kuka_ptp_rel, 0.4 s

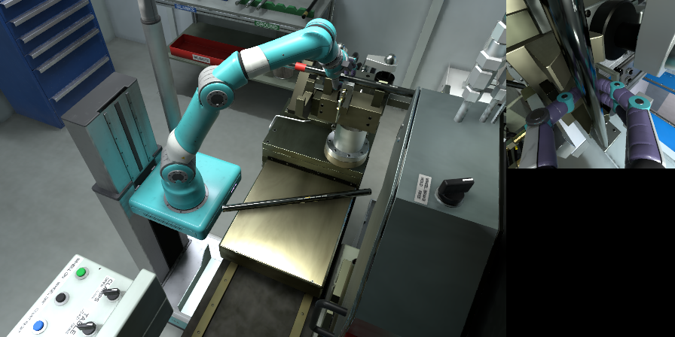R joints -30 21 51 -3 87 -71, 451 323 344, 29 59 -75, 13 76 64, 18, tips 0 -18 122, 10 13 124, -10 17 124. Torso joints 532. Camera 565 -558 949, -27 59 -76, 91 41 -1

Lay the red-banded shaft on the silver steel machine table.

PTP_REL {A1 0.01, A2 -0.19, A3 -0.58, A4 -0.41, A5 0.86, A6 -0.05}
GRIP(0.0)
SET_thumb({thumb_x 0.0, thumb_y 24.5, thumb_z -15.8})
SET_index({index_x 0.0, index_y -19.3, index_z -11.2})
SET_middle({middle_x 0.0, middle_y -20.4, middle_z -10.5})
